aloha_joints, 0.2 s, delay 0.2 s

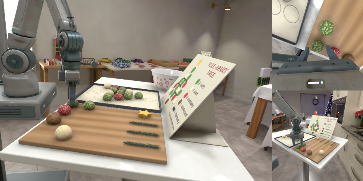R joints -2 11 -45 135 13 38 -67, 315 -214 49, 0 0 -100, 24 -97 0, 60. Torso joints 507. Base. Camera 412 -912 303, 22 93 -28, 97 -20 10
[-0.034, 0.196, -0.787, 2.351, 0.221, 0.661, -1.161, 0.55, 0.507, 0.000, 0.000, 0.000]

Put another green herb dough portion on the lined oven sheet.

[0.011, 0.246, -0.747, 2.365, 0.287, 0.612, -1.245, 0.55, 0.507, 0.000, 0.000, 0.000]
